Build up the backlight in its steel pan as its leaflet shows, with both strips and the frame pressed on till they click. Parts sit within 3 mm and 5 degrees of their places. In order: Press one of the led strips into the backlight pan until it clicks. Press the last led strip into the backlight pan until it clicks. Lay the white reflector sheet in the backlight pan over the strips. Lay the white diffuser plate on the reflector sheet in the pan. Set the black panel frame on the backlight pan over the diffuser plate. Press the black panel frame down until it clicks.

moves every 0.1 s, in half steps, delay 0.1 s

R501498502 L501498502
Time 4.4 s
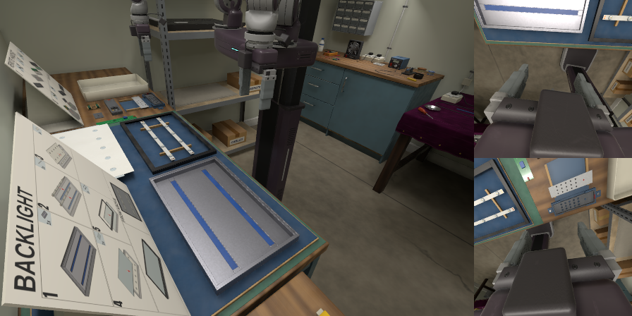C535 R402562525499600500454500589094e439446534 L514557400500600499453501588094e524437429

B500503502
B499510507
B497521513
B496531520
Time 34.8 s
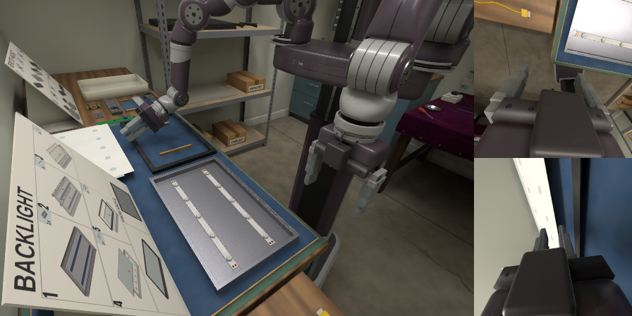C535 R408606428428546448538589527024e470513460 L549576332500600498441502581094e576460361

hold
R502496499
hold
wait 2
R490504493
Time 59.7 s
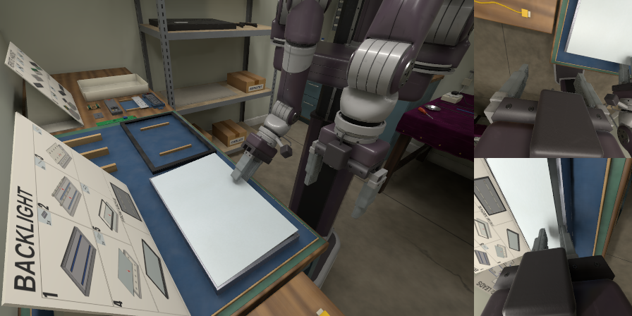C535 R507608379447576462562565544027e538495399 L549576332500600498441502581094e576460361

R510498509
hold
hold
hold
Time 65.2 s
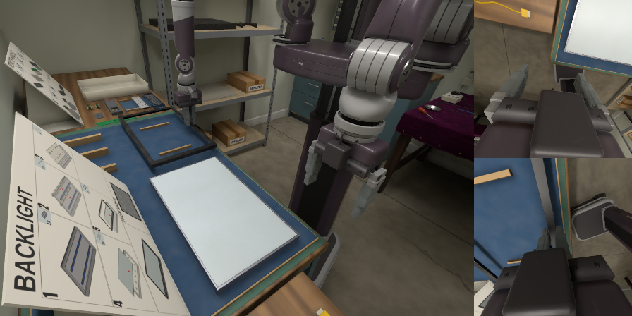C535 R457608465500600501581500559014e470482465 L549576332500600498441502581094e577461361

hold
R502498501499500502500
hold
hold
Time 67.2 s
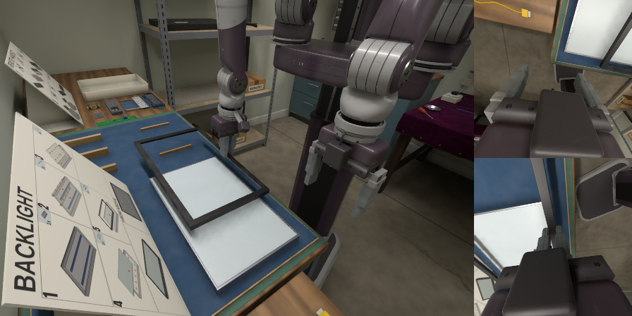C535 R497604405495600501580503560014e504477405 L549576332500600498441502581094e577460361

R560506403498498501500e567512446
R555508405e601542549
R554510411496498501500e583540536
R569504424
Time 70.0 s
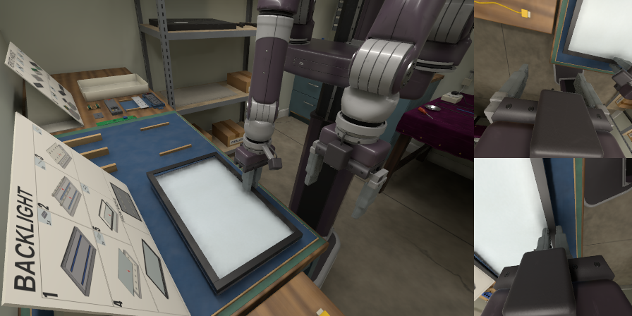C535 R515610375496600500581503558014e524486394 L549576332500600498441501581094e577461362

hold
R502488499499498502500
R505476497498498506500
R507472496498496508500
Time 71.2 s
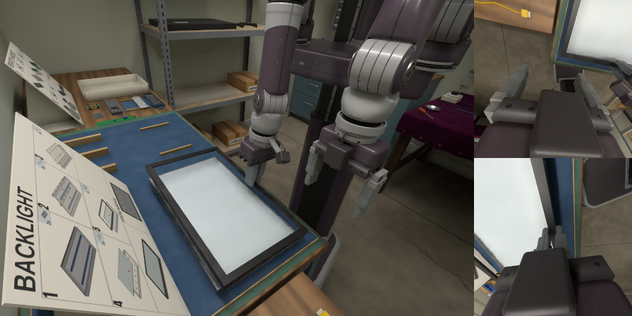C535 R517605374492600499580507560014e527481395 L549576332500600498441501581094e577461362

hold
hold
hold
R501508504499502496500
R500516508500504492500
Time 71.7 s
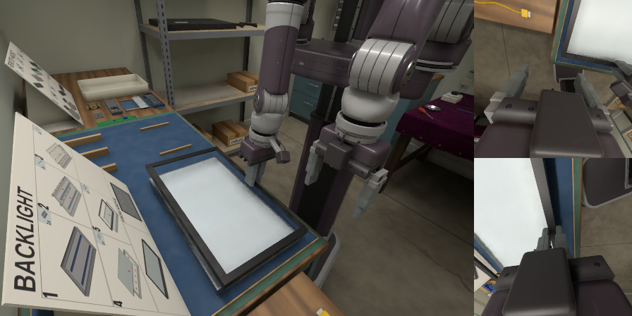C535 R517605374492600499580507560014e527481395 L549576332500600498441501581094e577461362

R500520506500504494500
R499518504
R495510503
R493502504
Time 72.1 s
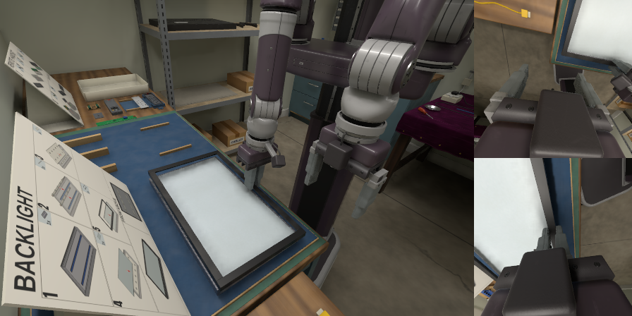C535 R517609375496600500581503558014e525485394 L549576332500600498441501581094e577461362

R489498501
R489498501
hold
R496500501500500500500
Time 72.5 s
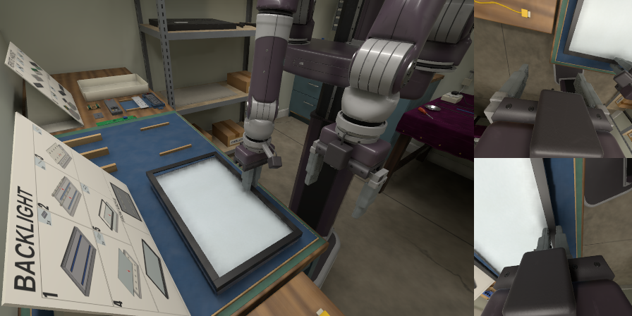C535 R515610375496600500581504558014e523485394 L549576332500600498441501581094e577461362

Re488498484
R498500501500500500500
hold
R499500502500502500500
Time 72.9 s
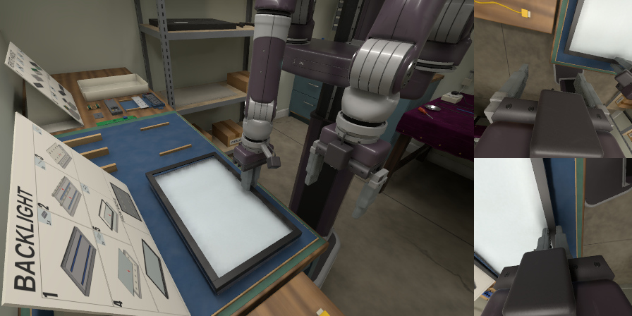C535 R515610375497600500581503559014e522485393 L549576332500600498441501581094e577461362

R499498502
hold
Re491496487
hold
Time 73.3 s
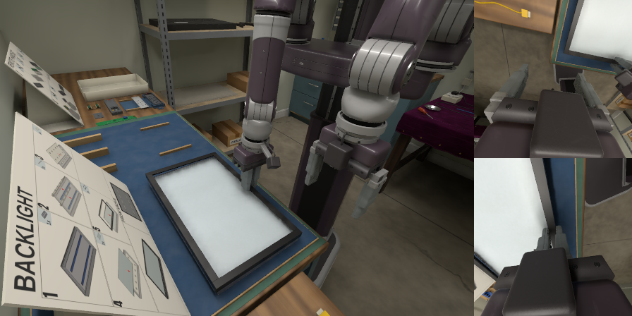C535 R515610375497600500581503558014e522485393 L549576332500600498441501581094e577461362

hold
R502488499499500504500
R507476498500498508500
R509472496499498510500
R511476499499498510500
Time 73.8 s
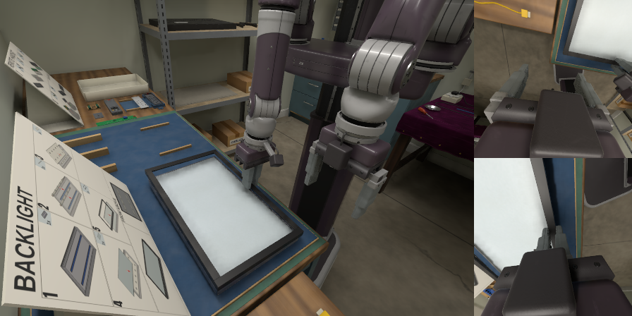C535 R515607375493600500580506559014e524484393 L549576332500600498441501581094e577461362

R506484500
hold
hold
R499500502
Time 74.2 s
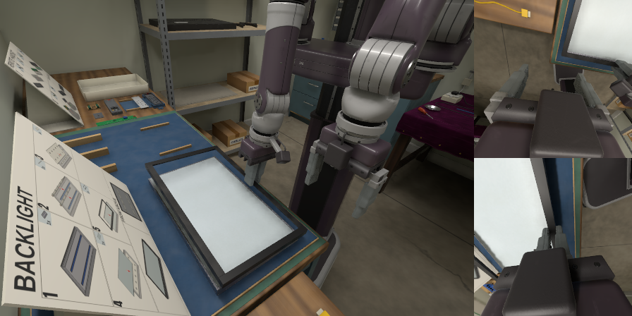C535 R517605374490599499580508560014e527481395 L549576332500600498441501581094e577461362

R501500502
R503510505499500498500
R502520507498502493500
R502524507498504493500
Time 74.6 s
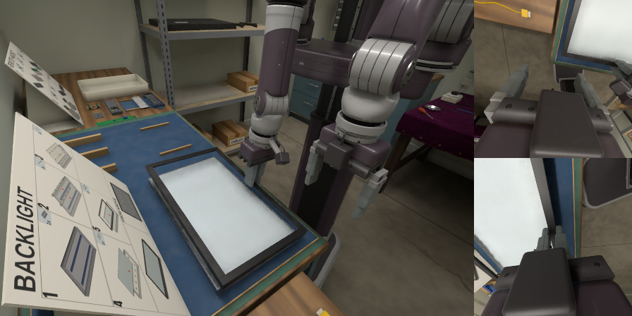C535 R517607375492600499580507559014e527482394 L549576332500600498441501581094e577461362

R499520502
R495510503
R491500502
R489496503
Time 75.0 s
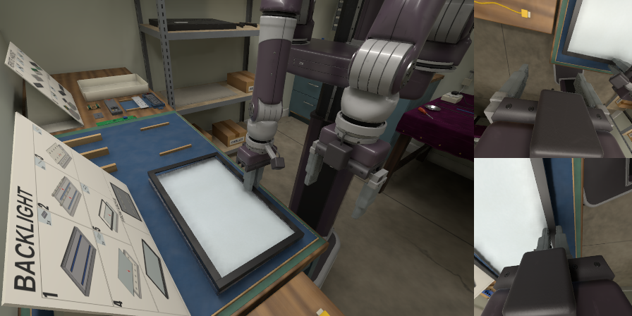C535 R516611375494600499581506558014e525486393 L549576332500600498441501581094e577461362

R489498503
R491502502499500498500
R496504501499500496500
R496504501501500496500
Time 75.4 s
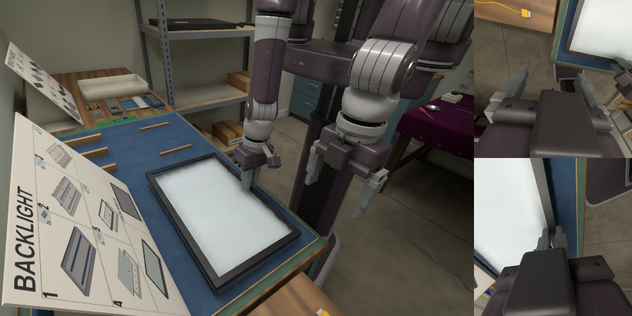C535 R515611375495600498581505559014e522486393 L549576332500600498441501581094e577461362

hold
Re492500492
hold
Re494498492
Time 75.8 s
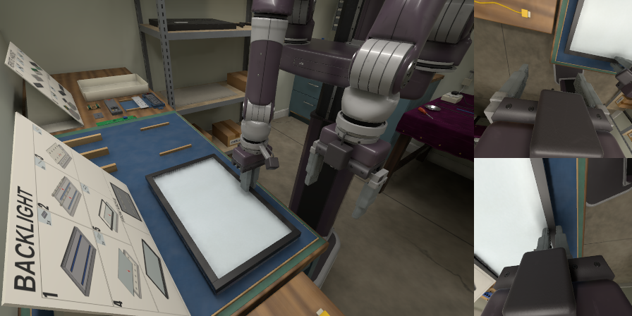C535 R514611375497600499581503559014e521486392 L549576332500600498441501581094e577461362

hold
R498498501500502500510
hold
hold
hold
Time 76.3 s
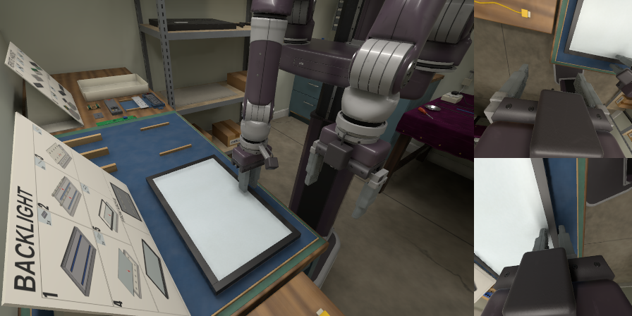C535 R514611375497600499581503558024e520486392 L549576332500600498441501581094e577461362

hold
hold
R495472505 L488510499500500500460
R485452508499500502476 L474524495500500500460
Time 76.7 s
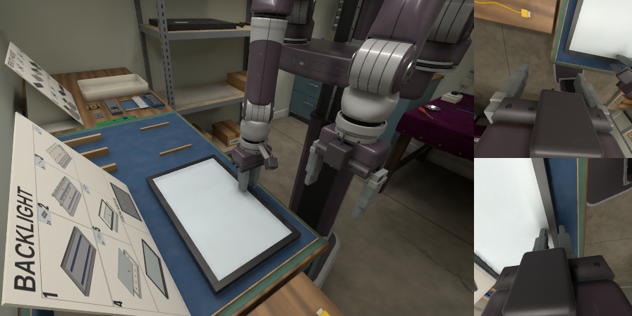C535 R514611375497600499581503558024e521486392 L549576332500600498441501581094e577461362

R454460523503500503500 L463536490500500500460
R421484538505500505500 L458542488500500500460
R402498545504500507500 L452546487499500502460
R399500549504500507500 L448550485499500502482
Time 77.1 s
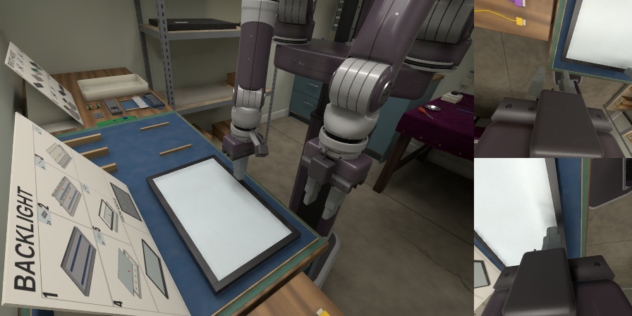C535 R507604378496600500581504558000e515480396 L544581330500600499441501581033e572469359

R400500547506500508500 L449552484
R400500547506498508500 L449552484
R398500544506498508500 L443558482
R400500545506498510500 L437564480
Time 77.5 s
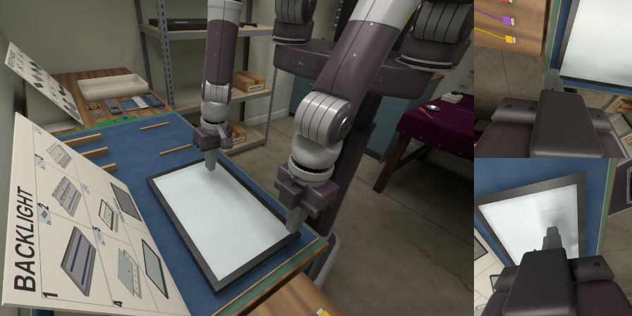C535 R483605389491599504581506559000e501481403 L531594326500600500441500581000e565483357

R410504541 L445564482
R424508533504500507500 L458556486499500504500
R457516521 L479540492
R485522508 L495526496
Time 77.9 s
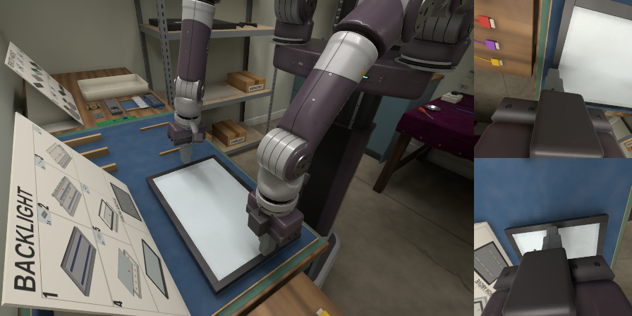C535 R464606397486599506580507560000e490484411 L520607323500600500441500581000e560503356

R499522502 L502518499
R502516501 L504516501
R502508501 L502508501
R502504501
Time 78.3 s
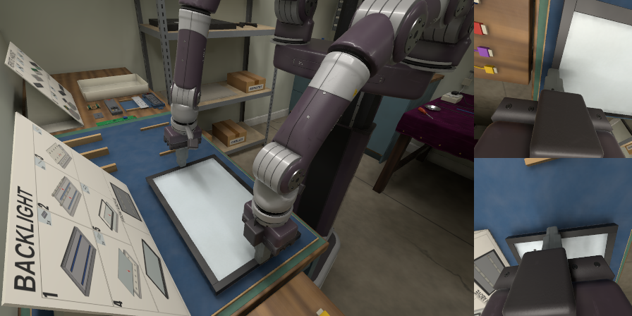C535 R462611398485599507580508559000e489489411 L519611322499600499441500581000e560508356

hold
hold
R502506501 L501510502
R502510501 L501512502
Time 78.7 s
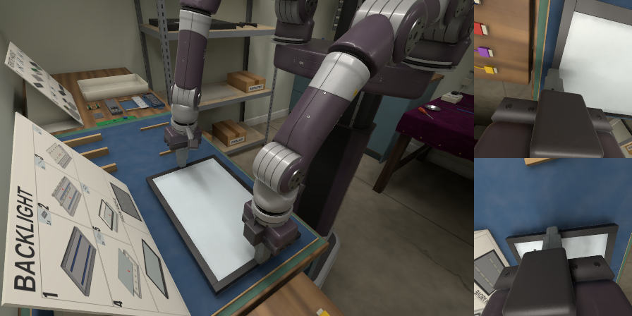C535 R462611398485599507580508560000e489489411 L519611322499600499441500581000e560508356

R502512501 L501514502
R502514501 L502516501
hold
hold
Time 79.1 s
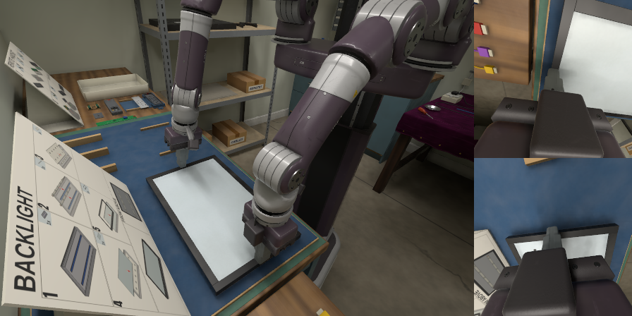C535 R462611398484599507580509559000e489490411 L519611322499600499441500581000e560509356

hold
R502492501 L503494503
R505468504500500500540 L505472504500500500540
R518440511500500500540 L516442511500500500540
R534422526500500500540 L534420526500500500540
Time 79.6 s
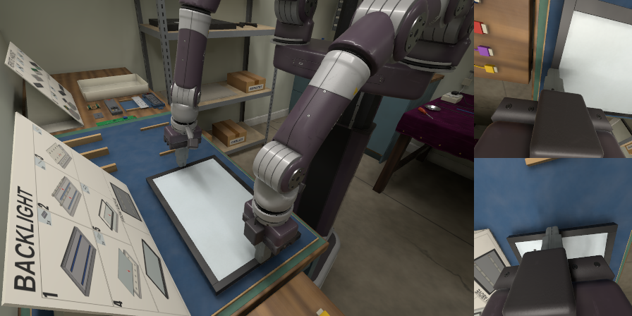C535 R462609398485599507580508560016e489487412 L519610322499600499441500581012e560506356

R548418536500500500520 L546416536500500500520
R551422539 L549420539
R550430537 L549426534
R547436534 L545432531
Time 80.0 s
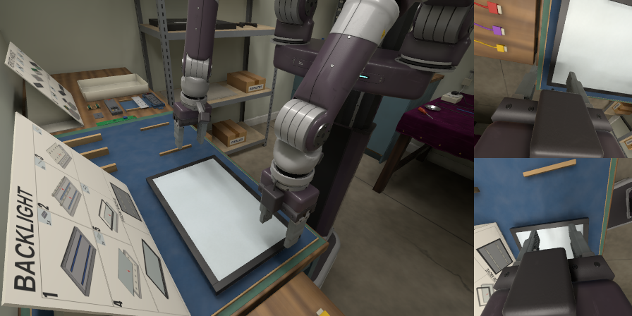C535 R470593404484599506580509560061e495470416 L527594329498600499441500581060e563484358

R540448528 L538444527
R531460523 L529458523
R518478516 L517476513
hold
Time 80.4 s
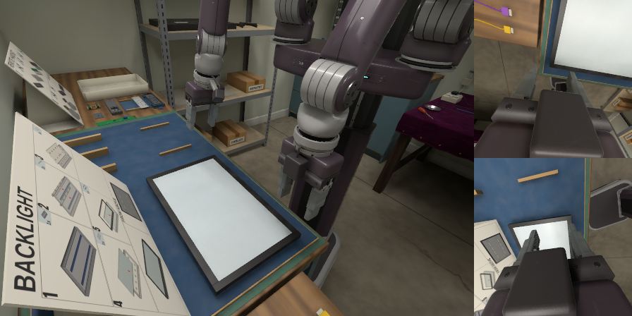C535 R478581410484599506580509560061e501458420 L534582334498600499441500581060e568470362

hold
hold
hold
hold
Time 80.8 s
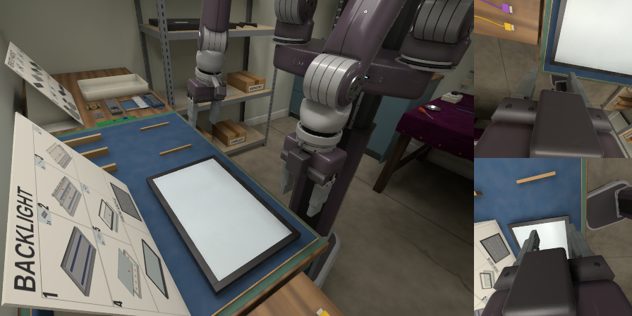C535 R478581410485599507580508560061e501457420 L535581334499600499441500581060e569469362

hold
R504498501 L501498502
L501498502
hold
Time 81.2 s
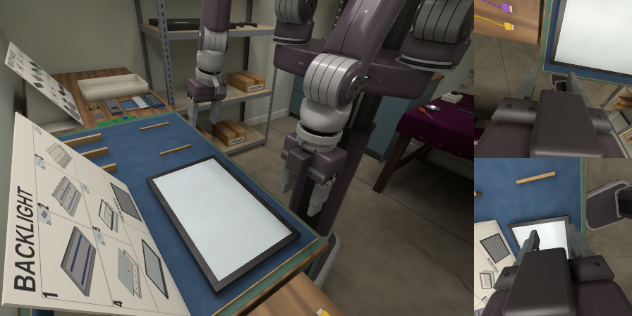C535 R478581410485599507580508560061e501457420 L535581334499600499441500581060e569469362

hold
hold
hold
hold
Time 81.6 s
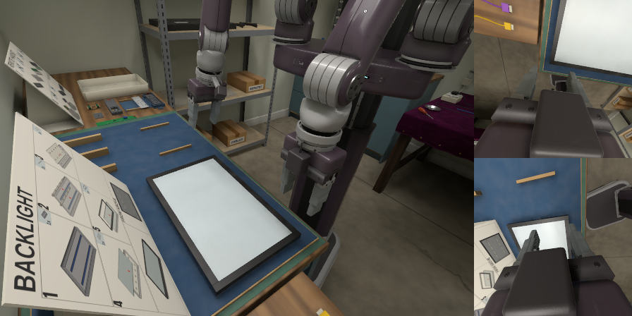C535 R478580410485599507580508560061e501457420 L535581335499600500441500581060e569469363

hold
hold
hold
hold
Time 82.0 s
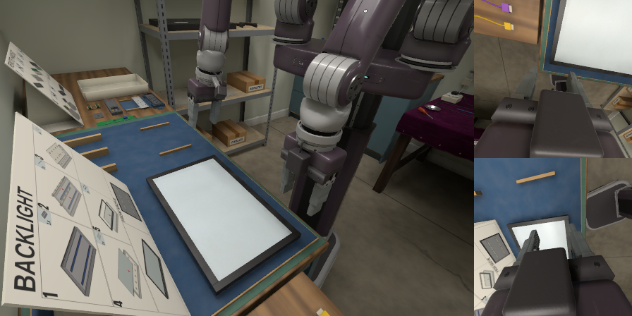C535 R478580410485599507580508560061e501457420 L535581335499600500441500581060e569469363

done
